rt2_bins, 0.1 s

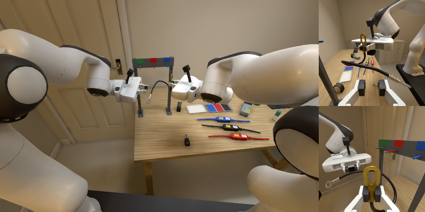R 557 -10 376, 37 93 -1, 93 -37 -3, 9. L 528 129 352, 1 -100 0, -100 -1 -1, 23. Camera -79 7 745, 77 6 -64, 8 -100 0

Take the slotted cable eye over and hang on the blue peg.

0 132 129 129 128 129 113 255 128 140 128 128 128 128 182
